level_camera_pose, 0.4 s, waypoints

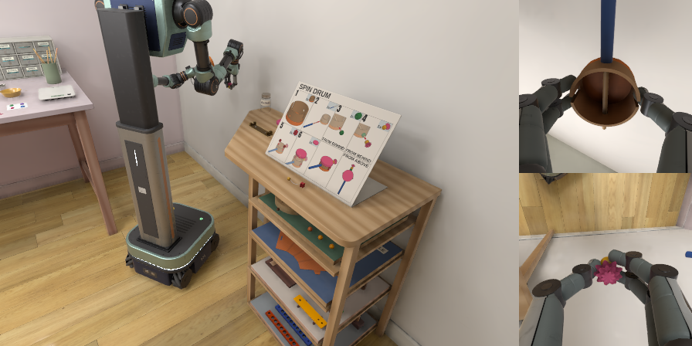R -157 523 1849, -15 96 24, -60 -29 74, 7, tips 0 -13 145, 12 11 146, -12 12 146. L -311 445 2029, 86 -38 33, -25 24 94, 65, tips 0 42 146, 12 -40 147, -12 -41 146. Base. Camera 1544, 2 52 86, 100 -3 0
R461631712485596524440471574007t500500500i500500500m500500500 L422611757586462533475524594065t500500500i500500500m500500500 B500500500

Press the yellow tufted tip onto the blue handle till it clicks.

R461631712485596525440471574000t500508497i500494498m500493497 L422611757586461533475524594050t500480497i500514499m500516497 B493494485
